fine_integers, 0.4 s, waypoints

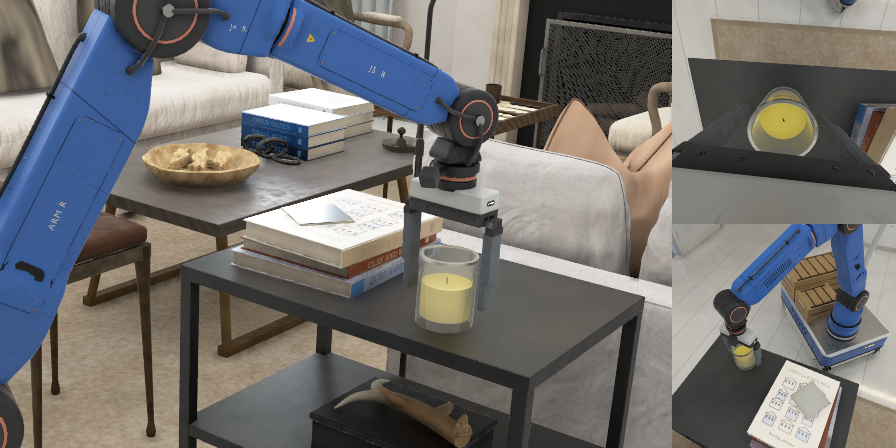R 485 -756 685, 0 -1 -100, 77 64 -1, 128. Camera -1066 -312 1278, 94 -16 -30, -15 -99 5
48472,-75594,68464,13251,28423,-142,12800

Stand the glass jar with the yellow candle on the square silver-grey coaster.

48469,-75676,68524,13269,28467,-140,4818
